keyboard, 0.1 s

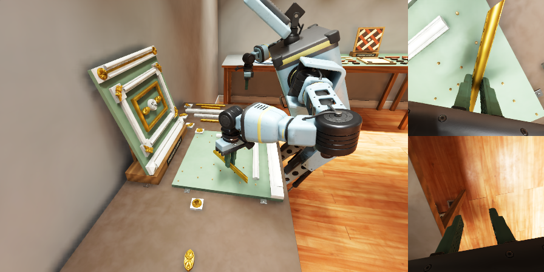R 305 525 1489, 0 100 0, 18 0 98, 44. L 82 533 613, 0 100 -1, -86 0 -51, 15. Base. Camera 623, -3 54 84, 100 5 0

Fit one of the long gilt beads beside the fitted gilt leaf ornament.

L> a8 w24 e7 x7
